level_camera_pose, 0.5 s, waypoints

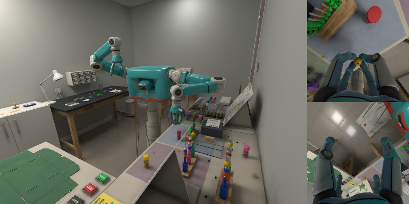R -262 98 1084, 0 100 0, 85 0 -53, 126, tips 0 -73 123, 72 0 123, 0 72 123, -72 0 123. L 134 420 879, -1 100 0, -43 -1 -90, 15, tips 0 14 123, 14 0 123, 0 -14 123, -14 0 123. Base. Camera 496, -1 29 96, 100 5 0
R435525521500600500585500447126t500500500i500500500m500500500r500500500 L533605470499600500457499410015t500500500i500500500m500500500r500500500 B500500500

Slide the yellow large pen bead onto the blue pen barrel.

L533603470499600500457499410000t500493497i490500495m500511495r510500495
